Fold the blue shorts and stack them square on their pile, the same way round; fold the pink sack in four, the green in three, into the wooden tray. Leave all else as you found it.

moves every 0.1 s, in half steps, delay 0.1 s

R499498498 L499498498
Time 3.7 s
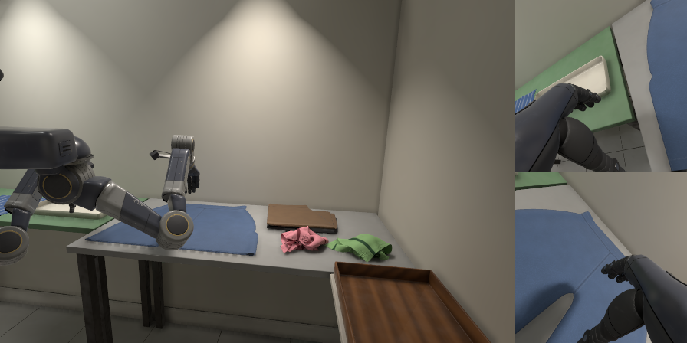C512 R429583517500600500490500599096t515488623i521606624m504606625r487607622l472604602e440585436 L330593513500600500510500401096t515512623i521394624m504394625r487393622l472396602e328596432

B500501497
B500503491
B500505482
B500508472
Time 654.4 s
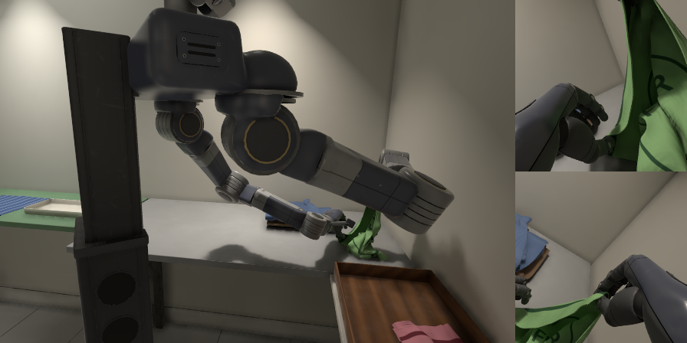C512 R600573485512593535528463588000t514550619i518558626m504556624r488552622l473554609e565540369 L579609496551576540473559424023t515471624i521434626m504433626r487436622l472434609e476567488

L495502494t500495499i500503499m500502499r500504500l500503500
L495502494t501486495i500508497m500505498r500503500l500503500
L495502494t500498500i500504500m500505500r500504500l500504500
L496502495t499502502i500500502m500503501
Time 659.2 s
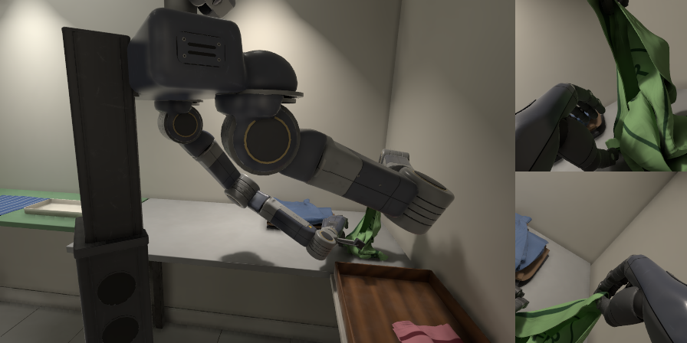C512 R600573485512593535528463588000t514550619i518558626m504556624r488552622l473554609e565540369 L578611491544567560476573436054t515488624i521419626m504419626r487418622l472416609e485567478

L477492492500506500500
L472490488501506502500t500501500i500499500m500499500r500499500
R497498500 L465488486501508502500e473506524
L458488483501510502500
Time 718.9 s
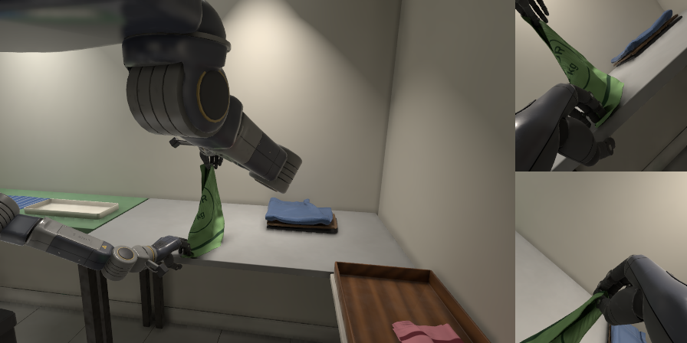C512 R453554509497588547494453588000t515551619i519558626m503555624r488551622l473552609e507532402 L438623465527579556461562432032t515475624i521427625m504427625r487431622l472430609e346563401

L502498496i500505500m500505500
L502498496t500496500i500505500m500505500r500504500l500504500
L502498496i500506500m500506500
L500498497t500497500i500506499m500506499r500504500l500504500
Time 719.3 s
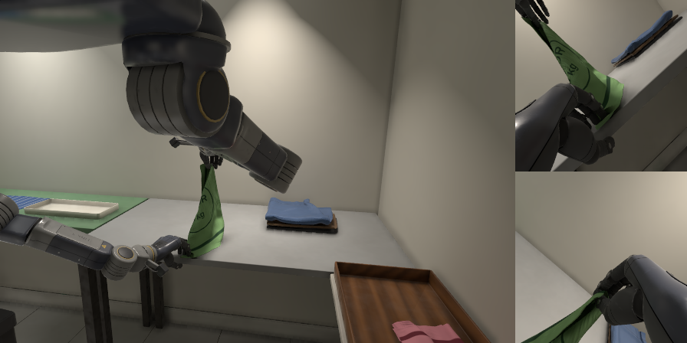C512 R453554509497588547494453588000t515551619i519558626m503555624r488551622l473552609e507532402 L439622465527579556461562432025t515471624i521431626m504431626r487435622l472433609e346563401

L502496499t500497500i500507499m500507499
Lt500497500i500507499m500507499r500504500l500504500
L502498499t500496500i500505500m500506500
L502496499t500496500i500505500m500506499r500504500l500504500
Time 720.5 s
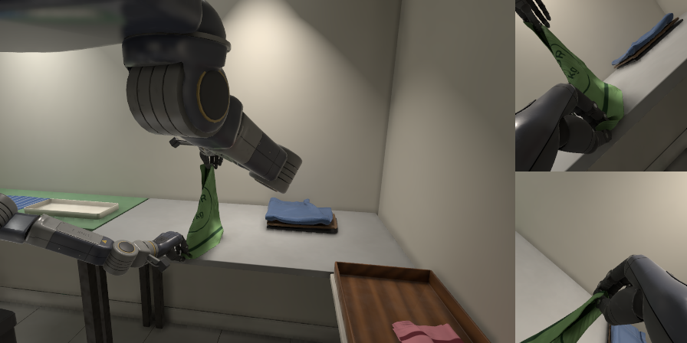C512 R453554509497588547494453588000t515551619i519558626m503555624r488551622l473552609e507532402 L439619465527579555461562432000t515461625i521447626m504449627r487452621l472450610e346563401

Lt502482493i499511496m501506496
Lt504467485i498519492m501510494
Lt506459476i497524488m501513492
Lt506460478
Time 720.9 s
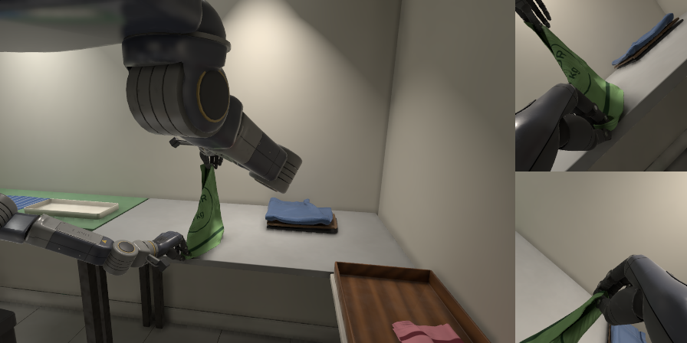C512 R453554509497588547494453588000t515551619i519558626m503555624r488551622l473552609e507532402 L439619465527579556461562432000t513459625i520448626m504450626r487453621l472451609e346563401

hold
hold
hold
hold
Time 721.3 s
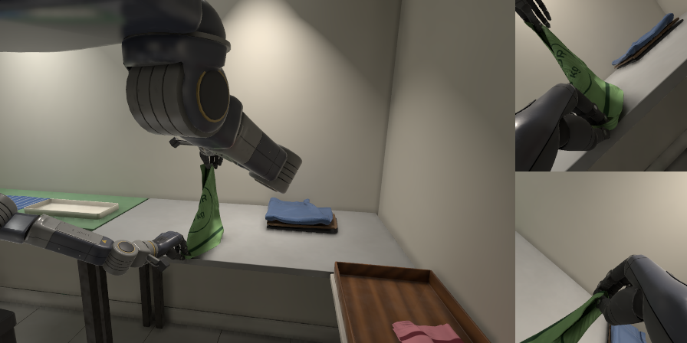C512 R453554509497588547494453588000t515551619i519558626m503555624r488551622l473552609e507532402 L439619465527579556461562432000t513458625i521448626m505450626r487453621l472451609e346563401

hold
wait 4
L499496498
L498492501
L497486502498502501500
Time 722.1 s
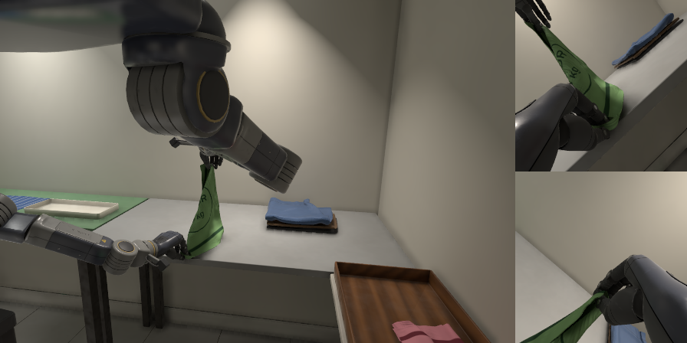C512 R453554509497588547494453588000t515551619i519558626m503555624r488551622l473552609e507532402 L439619465527579555461561431000t513458625i521448626m505450626r487453621l472451609e345563401

L497480502496502501500
L497478502
L495474504496502501500
L494472505496502501500
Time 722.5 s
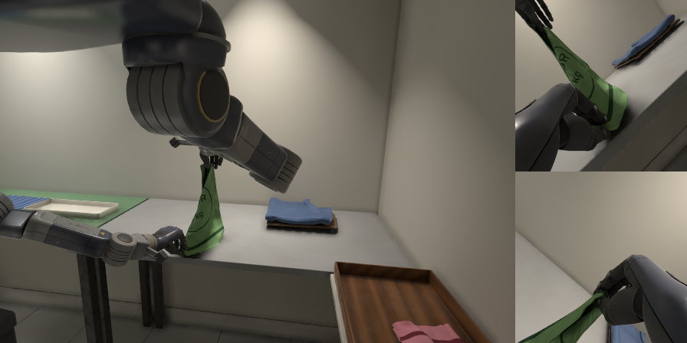C512 R453554509497588547494453588000t515551619i519558626m503555624r488551622l473552609e507532402 L438614466527581552460559430000t513458625i521449626m505450626r487453621l472451609e342561402

L495472504496502501500
L497476502496502501500
L497480502
L497486502497500500500
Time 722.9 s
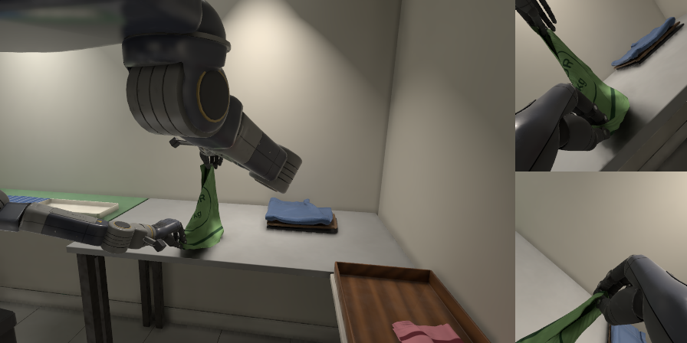C512 R453554509497588547494453588000t515551619i519558626m503555624r488551622l473552609e507532402 L437609467527582550459557429000t513458625i521449626m505450626r487453621l472451609e339559404

L497490500
hold
L499496498
hold
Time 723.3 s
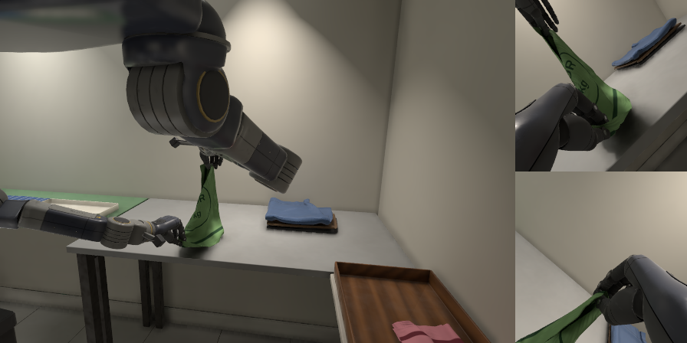C512 R453554509497588547494453588000t515551619i519558626m503555624r488551622l473552609e507532402 L437608468528583549459556428000t513458625i521449626m505450626r487453621l472451609e339558404

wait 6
R502498493 L496494501
R505498489 L491486501
R508498484 L484478502500498500500
R510498480499498498500 L480472503498496501500
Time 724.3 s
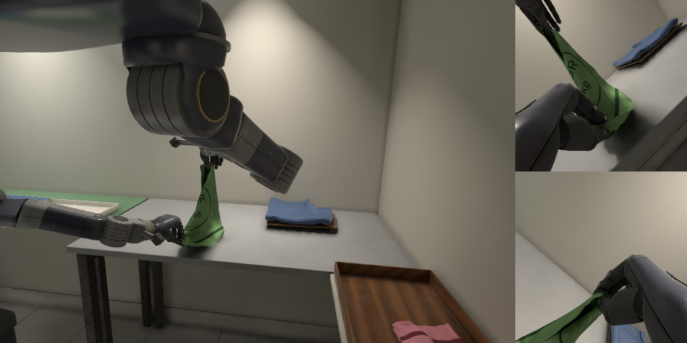C512 R454554508497588547494453588000t515551619i519558626m503555624r488551622l473552609e508533400 L436606468527583549459556428000t513458625i521449626m505450626r487453621l472451609e337557404

R514498475 L474464504498496501500
R515498469498498501500e524500482 L470460507500496500500e472474513
R515498467498498501500 L468458506498496501500
R517496465498498501500 L468458504498496501500
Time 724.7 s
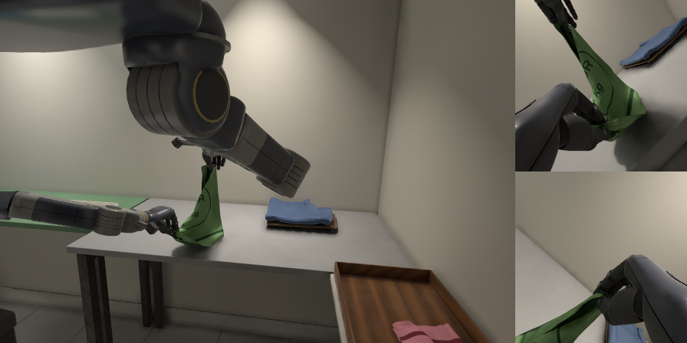C512 R457554503496589546492453588000t515551619i519558626m503555624r488551622l473552609e513534396 L430599470526583549461555426000t513458625i521449626m505450626r487453621l472451609e330552406

R516498464 L468458504498496501500
R516498464499496498500 L468458504498496501500
R514498465 L466458505498494501500
R513500463 L466458505
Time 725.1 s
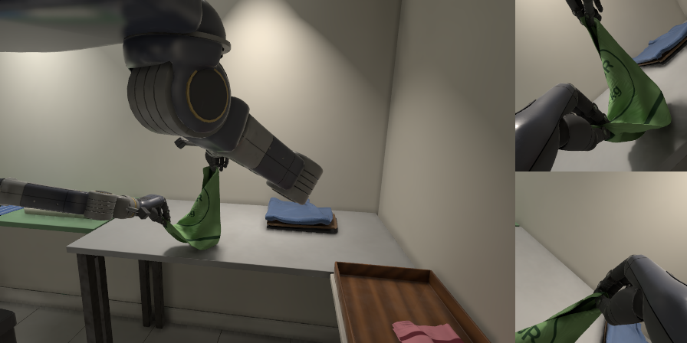C512 R461554495496589546490454588000t515551619i519558626m503555624r488551622l473552609e518536390 L421588471523584548463554424000t513458625i521448626m505450626r487453621l472451609e324546407

R513500461498498501500 L466458505500496500500
R513498461498496501500 L465460503497494500500e474468504
R512498459i501477490e522502472 L467460502e475464506
R512500459 L466460500498496501500e475464503
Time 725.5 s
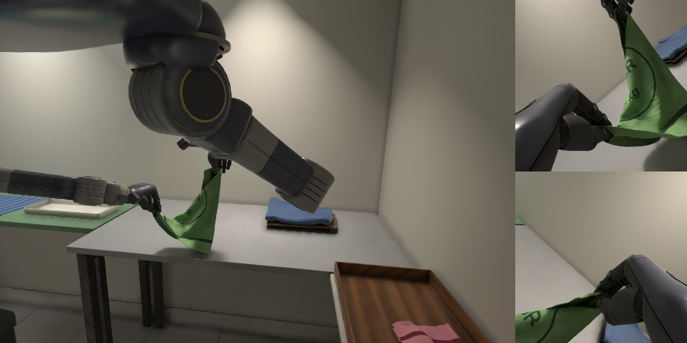C512 R463554487494589545489455588000t515551619i519558626m503555624r488551622l473552609e522538383 L415581472522585548466553422000t513457625i521448626m505450626r487453621l472451609e318539407

R511500457499498498500 L466460498498494501500e474466499
R510500456497496500500 L466460498498494501500e475468496
R509500454 L465460496498496501500e474464494
R510502453500498500500 L464460494498496501500e472460493
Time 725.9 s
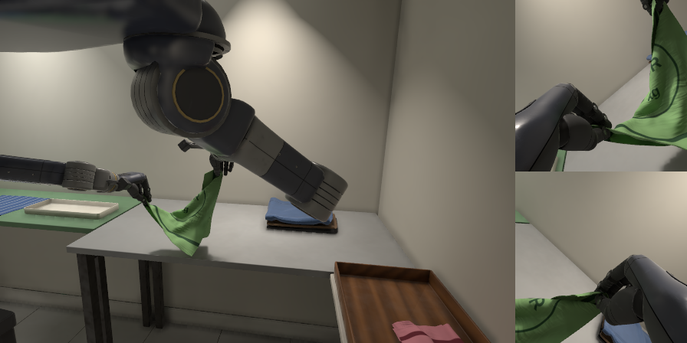C512 R466554478494590544488456589000t515551619i519558626m503555624r488551622l473552609e526540376 L407572472519586548468551420000t513457625i521448626m505450626r487453621l472451609e312531406

R509502451500496500500 L464460494498496501500e476460491
R509500451 L464462492498494501500e475460489
R508502450 L463462490498494501500
R508502450497498500500 L463462490498496501500
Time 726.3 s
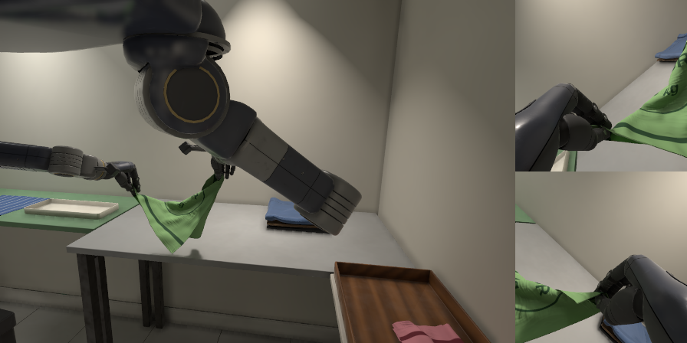C512 R468555468493590544486455588000t515551619i519558626m503555624r488551622l473552609e529543366 L399564470517587547471550419000t513457625i521448626m505450626r487453621l472451609e306523402

R507502455 L469466491497496500500
R506502461500498500500 L476472491497496500500
R505502469500498500500 L482480493
R503502480 L486486495
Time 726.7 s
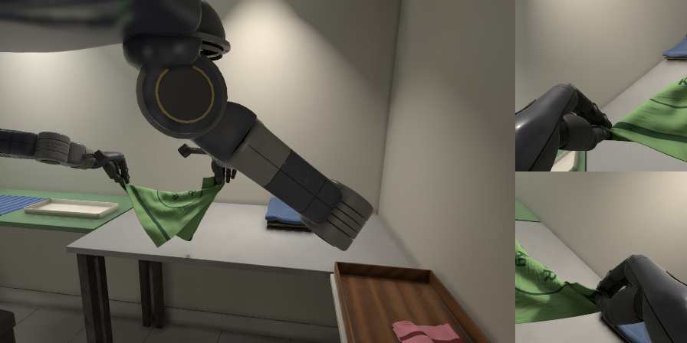C512 R469555459493590544485456588000t515551619i519558626m503555624r488551622l473552609e530544358 L392557469515587546473549417000t513457625i521448626m505450626r487453621l472451609e302516398

R502500489 L492492496
hold
hold
hold
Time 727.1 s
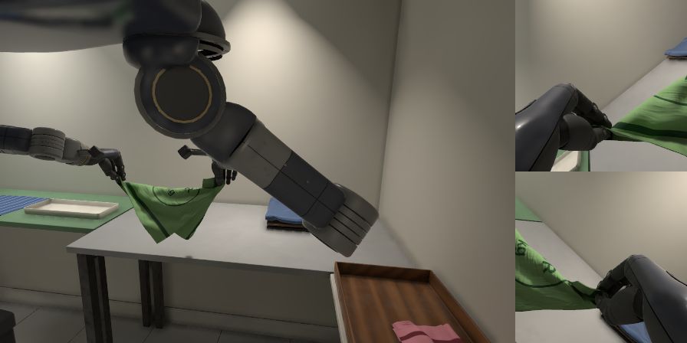C512 R470555457492590543485456589000t515551619i519558626m503555624r488551622l473552609e530544357 L391556468515587546473549417000t513457625i521448626m505450626r487453621l472451609e301514397

hold
hold
hold
hold
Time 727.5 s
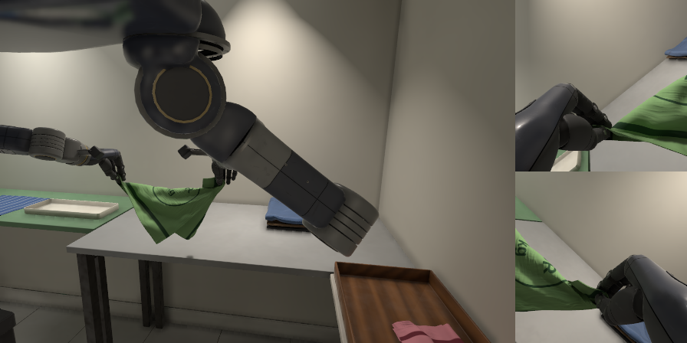C512 R470555457492590543485456589000t515551619i519558626m503555624r488551622l473552609e530544357 L391556468515587546473549417000t513457625i521448626m505450626r487453621l472451609e301514397

hold
hold
hold
hold
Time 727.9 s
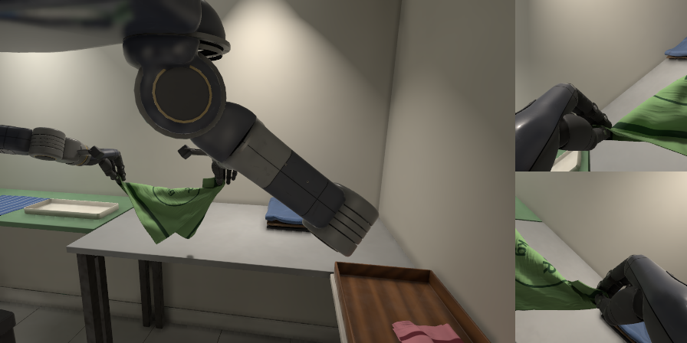C512 R470555457492590543485456589000t515551619i519558626m503555624r488551622l473552609e530544357 L391556468515587546473549417000t513457625i521448626m505450626r487453621l472451609e301514397

hold
hold
hold
R499502498 L499500498
R499512498e504506502 L499510498e502508506
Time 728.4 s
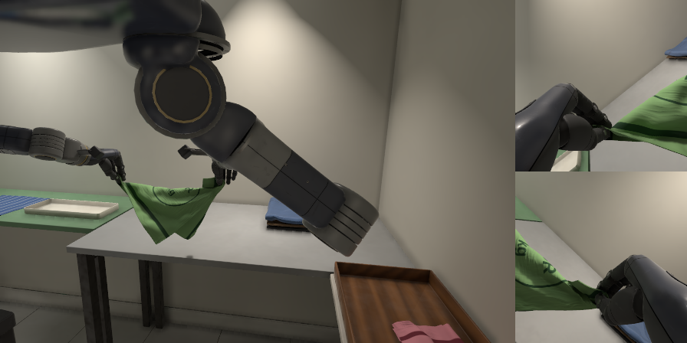C512 R470556457492590543485456589000t515551619i519558626m503555624r488551622l473552609e530544357 L391556468515587546473549417000t513457625i521448626m505450626r487453621l472451609e301514397

R500528497e505522504 L500528497e501524509
R500540497e503540500 L500542497e502542506
R500550497e498548497 L500550500e503552500
R500550497e496548495 L499550498e503554500
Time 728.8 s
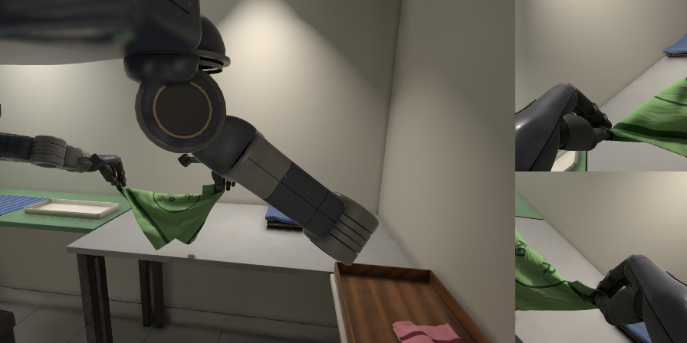C512 R470565457492590543485456589000t515551619i519558626m503555624r488551622l473552609e530552357 L391565469515587546473549417000t513457625i521448626m505450626r487453621l472451609e301523398

R500548497e499546498 L499548496e503550500
R500542497e500542503 L500542497e501544504
R500530497e503536508 L500530497e500532507
R499514498e504520509 L499514498e502516506
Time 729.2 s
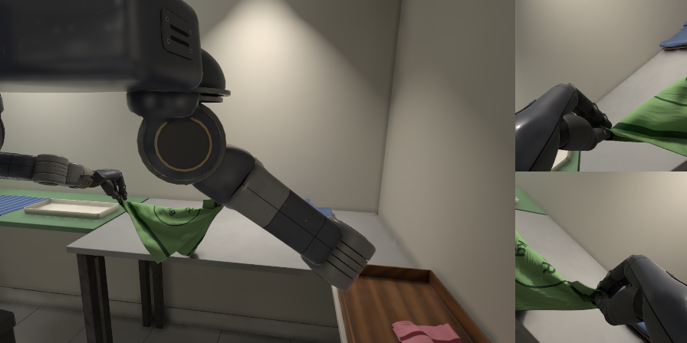C512 R470573457492590543485456589000t515551619i519558626m503555624r488551622l473552609e530562357 L391574468515587546473549417000t513457625i521448626m505450626r487453621l472451609e301532398

Re504504505
hold
hold
L500500497
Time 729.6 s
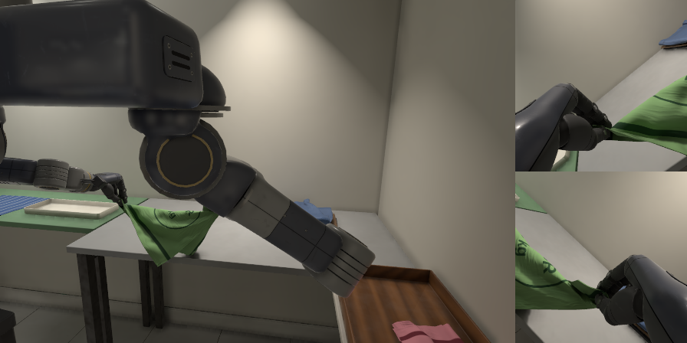C512 R470574457492590543485456589000t515551619i519558626m503555624r488551622l473552609e531562357 L391575468515587546473549417000t513457625i521448626m505450626r487453621l472451609e301532398

R502500499
hold
hold
hold
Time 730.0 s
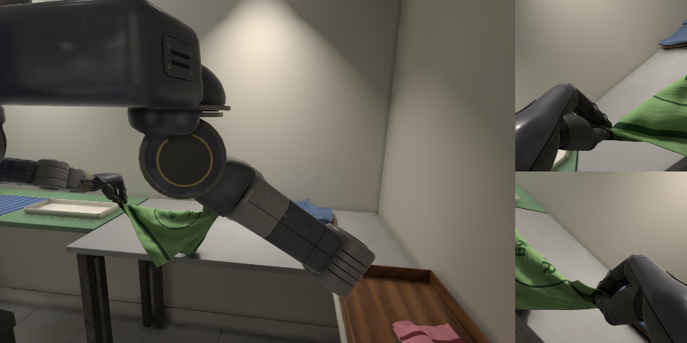C512 R470574457492590543485456589000t515551619i519558626m503555624r488551622l473552609e531562357 L391575468515587546473549417000t513457625i521448626m505450626r487453621l472451609e301533398

R500500503 L501500502
R500502510500498500500 L499502506498498501500
R500504520 L500504510
R502506526499498498500 L499506513
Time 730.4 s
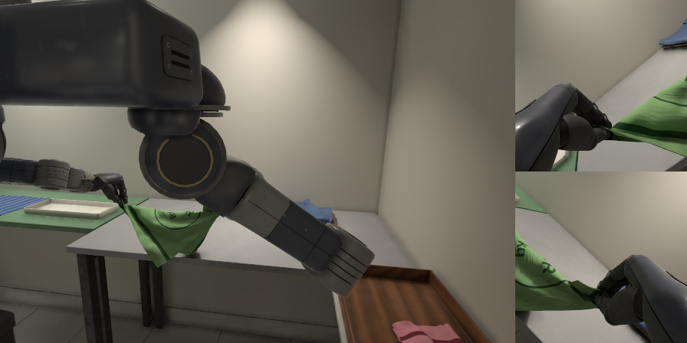C512 R470575459492590543484456589000t515551619i519558626m503555624r488551622l473552609e531561359 L391575469515588546473548416000t513457625i521448626m505450626r487453621l472451609e302532399

R501508532 L500510517
R499510536500498500500 L500512520498498501500
R500512537 L500514520
R501514539500498500500 L501514522
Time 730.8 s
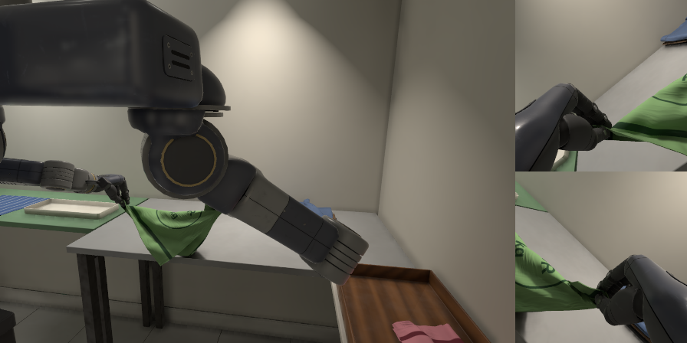C512 R470577467492590542483457589000t515551619i519558626m503555624r488551622l473552609e530560366 L391578474514588545474547416000t513457625i521448626m505450626r487453621l472451609e303534402

R501514539500498500500 L501514522500500500500
R502514536500498500500 L498514521498498501500
R500514534500498500500 L500514520
R500514537 L500516520e509500516
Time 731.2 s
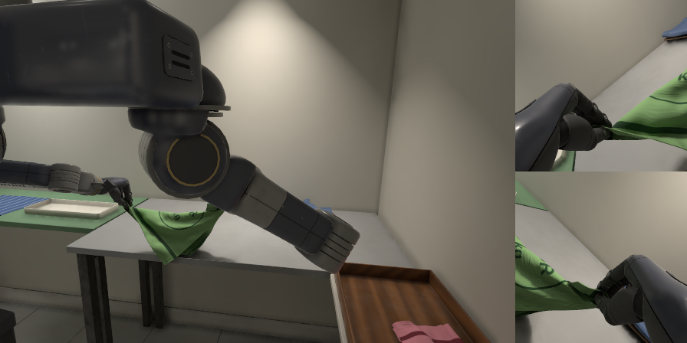C512 R470581477491591541481458589000t515551619i519558626m503555624r488551622l473552609e528559372 L391582480513589544474546415000t513457625i521448626m505450626r487453621l472451609e305535404

R502516536500498500500 L500516520497500500500e509500516
R500516534 L500518520e512504516
R500518534 L500518520500498500500
R499520533 L500520520500498500500
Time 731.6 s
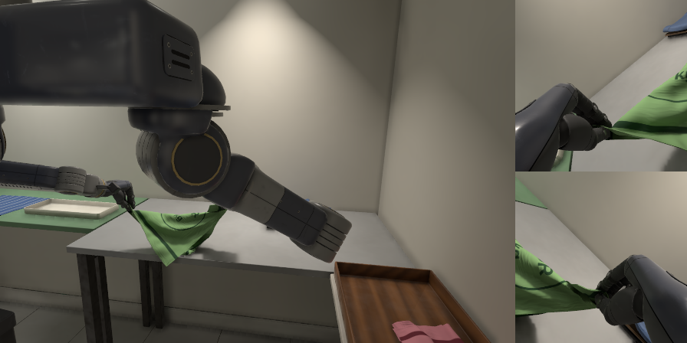C512 R470585485491591541480458589000t515551619i519558626m503555624r488551622l473552609e526557378 L391586484513589543475545414000t513457625i521448626m505450626r487453621l472451609e307536407

R501520532e490492527 L503520520498498501500
R502520533502498499500 L501522522
R502522533 L500522520
R499526533 L500524520498500501500
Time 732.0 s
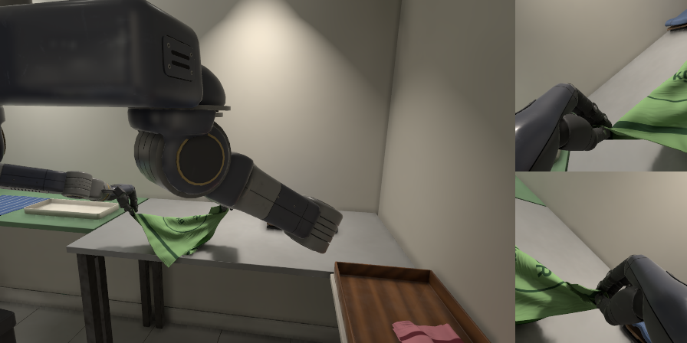C512 R470589492491591541479458588000t515551619i519558626m503555624r488551622l473552609e524556383 L391590489512590542475544414000t513457625i521448626m505450626r487453621l472451609e309539410

R498524531 L501524519
R500524530 L501524519499498498500
R501526529 L500526517499498498500
R501526529501498502500 L500526517e515508514
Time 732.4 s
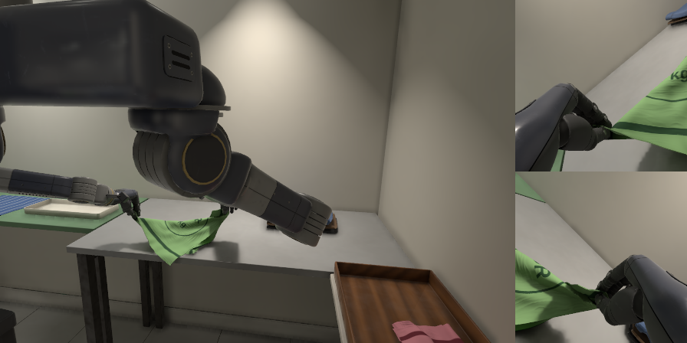C512 R469595499491591541479458588000t515551619i519558626m503555624r488551622l473552609e520555388 L391596494512590541476543413000t513457625i521448626m505450626r487453621l472451609e312543412

R501526529 L500526517498500501500e515504517
R500528527 L500526517
R499530526 L502528516
R499530526500498500500 L500526517
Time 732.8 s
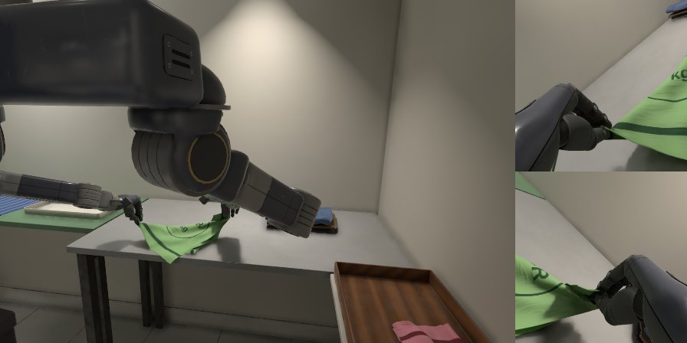C512 R469602506490591541479458588000t515551619i519558626m503555624r488551622l473552609e515554394 L391602498511591540475542412000t513457625i521448626m505450626r487453621l472451609e314545414

R498530524 L499528516498500501500
R499530523 L501528514
R499528518 L501524512
R499522516 L500520510
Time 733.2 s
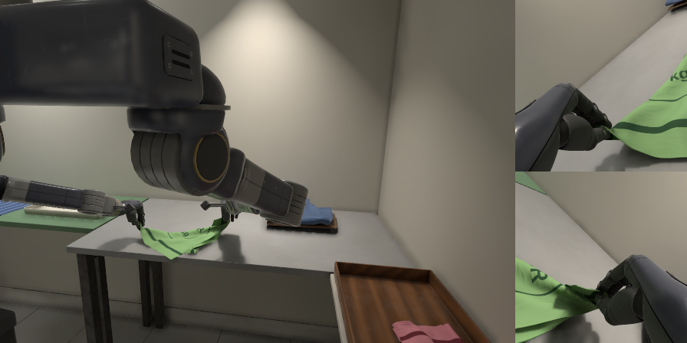C512 R469609512490591541478458588000t515551619i519558626m503555624r488551622l473552609e510550400 L391609502511591539475541412000t513457625i521448626m505450626r487453621l472451609e317549415

R500516510502498499500 L500514507
R501510504 L500510503
R500502500 L500504500
hold
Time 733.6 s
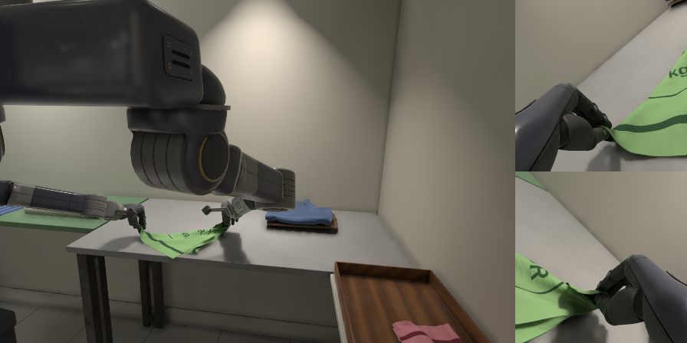C512 R469612515490591541477458588000t515551619i519558626m503555624r488551622l473552609e507545405 L391612503511591539475541412000t513457625i521448626m505450626r487453621l472451609e318551415

hold
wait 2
R499498496t504519489i501479491m502493496r500501500l500501500
Rt502507497i501487495m501497498r500503500l500503501
R501498494t501489503i502498498m501503500r500508500l500508500
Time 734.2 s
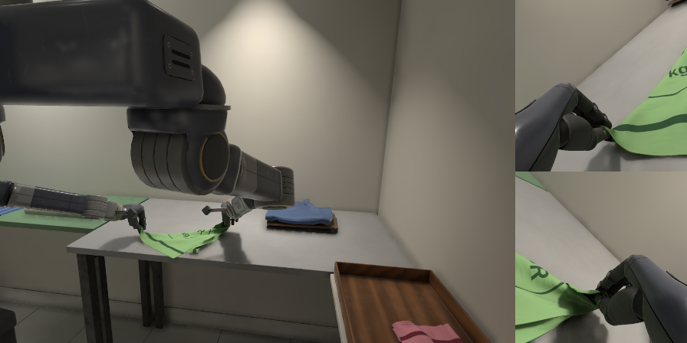C512 R469612515490591541477458588000t515551619i519558626m504555624r488551622l473553609e507545405 L391612504511591539475541412000t513457625i521448626m505450626r487453621l472451609e319551415

Rt500483505i502502500m500505501l500508500
Rt500480505m501505501r500507500l500506500
Rt500486503i500502500m500504501l500504500
Ri500504500m500504500r500505500l500505500
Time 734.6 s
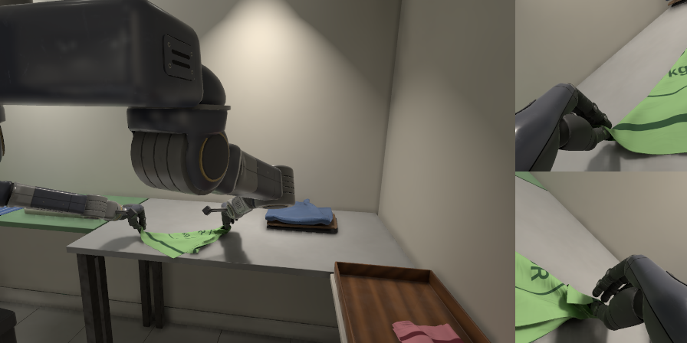C512 R469612515490591541477458588011t515534624i521560626m504560625r488560622l473562609e507545405 L391612504511591539475541412000t513457625i521448626m505450626r487453621l472451609e318551415

Rt500498500
R501496494
hold
R501494494t500498500i500503500m500503500r500503500l500503500
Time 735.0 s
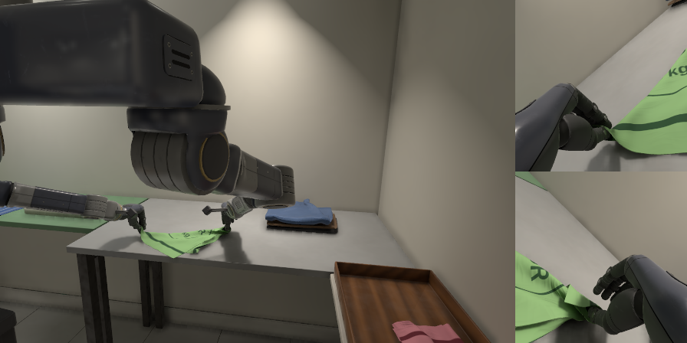C512 R469612515490591541477458588018t515530624i521563626m504564625r488564622l473566609e507544405 L391612504511591539475541412000t513457625i521448626m505450626r487453621l472451609e318551415

R502490496
R504486495t500495500i500505500m500504500r500505500l500505500
R504484495i500503500m500503500l500503500
R502486493t500495500i500505500m500505500r500505500l500505500
